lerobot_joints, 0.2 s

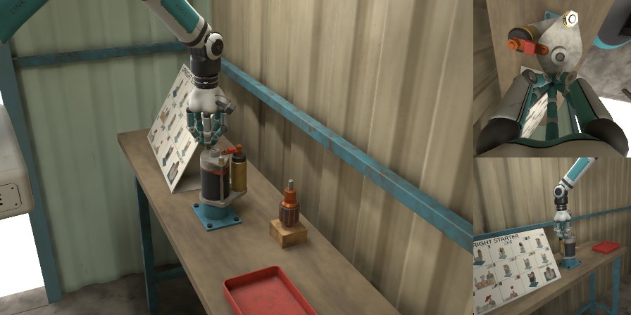R joints -24 50 83 0 47 -112, 627 251 209, 0 0 -100, -71 70 0, 8, tips 0 -12 146, 11 -4 146, 7 9 146, -7 10 146, -13 -4 146. Torso joints 898. Camera 133 -825 757, 42 78 -45, 88 -47 0
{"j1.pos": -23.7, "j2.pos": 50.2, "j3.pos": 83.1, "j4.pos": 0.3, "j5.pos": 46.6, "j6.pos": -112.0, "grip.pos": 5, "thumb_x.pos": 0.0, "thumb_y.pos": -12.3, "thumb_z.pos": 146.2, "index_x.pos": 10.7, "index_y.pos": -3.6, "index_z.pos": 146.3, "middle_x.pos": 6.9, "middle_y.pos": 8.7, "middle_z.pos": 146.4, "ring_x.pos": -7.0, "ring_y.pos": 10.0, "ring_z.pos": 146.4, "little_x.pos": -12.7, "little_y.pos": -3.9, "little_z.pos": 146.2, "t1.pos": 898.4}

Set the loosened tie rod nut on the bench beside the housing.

{"j1.pos": -23.7, "j2.pos": 50.4, "j3.pos": 82.9, "j4.pos": 0.2, "j5.pos": 46.8, "j6.pos": -134.4, "grip.pos": 0, "thumb_x.pos": 0.0, "thumb_y.pos": 0.8, "thumb_z.pos": 138.3, "index_x.pos": -8.2, "index_y.pos": 0.8, "index_z.pos": 134.3, "middle_x.pos": -5.6, "middle_y.pos": -7.8, "middle_z.pos": 133.1, "ring_x.pos": 3.3, "ring_y.pos": -6.8, "ring_z.pos": 133.6, "little_x.pos": 5.8, "little_y.pos": 2.6, "little_z.pos": 133.8, "t1.pos": 898.4}
